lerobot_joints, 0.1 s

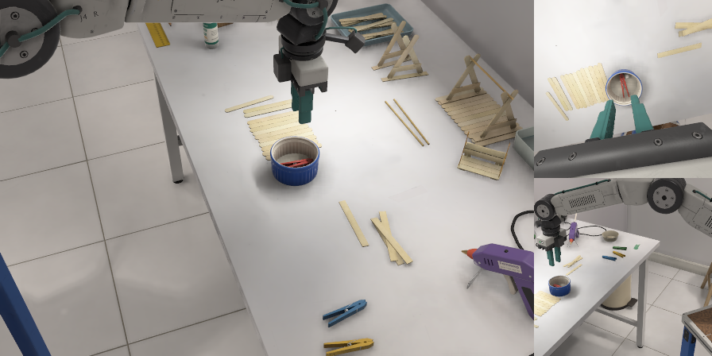R joints -50 58 51 0 71 16, 757 585 891, 0 0 -100, 56 -83 0, 26. Camera 972 -259 1585, -23 68 -70, 95 30 -2
{"j1.pos": -49.7, "j2.pos": 57.9, "j3.pos": 50.8, "j4.pos": 0.1, "j5.pos": 71.3, "j6.pos": 15.9, "grip.pos": 24}

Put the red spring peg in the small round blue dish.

{"done": true}
